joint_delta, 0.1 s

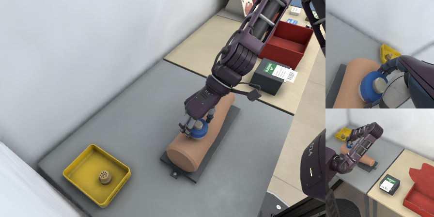R joints 138 28 -137 131 80 -20 49, 391 -2 914, 0 0 -100, 54 84 0, 63, tips 12 2 104, 20 77 105, 5 77 105, -8 34 55, -18 33 50. Torso joints 537. Camera 338 332 1368, 28 -59 -76, -90 -43 0

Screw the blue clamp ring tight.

R420560578449756452090500t500500500i500500500m500501500r500500500l500500499
